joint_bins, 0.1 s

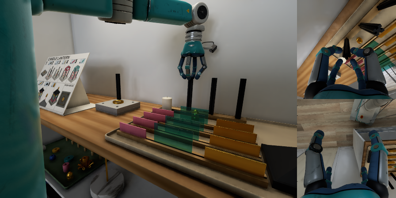R joints 107 78 -68 120 121 -99 10, 354 -246 1050, 0 0 -100, 50 86 0, 126, tips 0 -73 123, 72 0 123, 0 72 123, -72 0 123. L joints 100 58 -90 55 -72 92 -56, 598 382 961, 0 0 -100, 30 -95 0, 32, tips 0 22 123, 23 0 123, 0 -23 123, -23 0 123. Torso joints 342. Base. Head 51 12. Camera 136 73 985, 61 76 -21, 78 -63 0

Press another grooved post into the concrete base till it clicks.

128 128 128 128 128 128 128 255 128 128 128 128 128 128 128 128 128 128 128 128 124 129 128 132 127 123 129 41 128 130 130 133 128 131 128 123 131 124 128 132 128 128 128 128 128 128
